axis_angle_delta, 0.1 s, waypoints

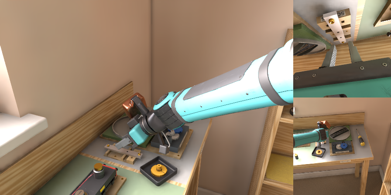R 642 -326 54, 74 -3 -68, 4 100 0, 32. Camera 338 214 494, 34 -84 -42, -93 -37 -1

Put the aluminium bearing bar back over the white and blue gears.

position: 0.0 -0.1 -2.2; rotation: 0.35 -0.89 0.30 0.2
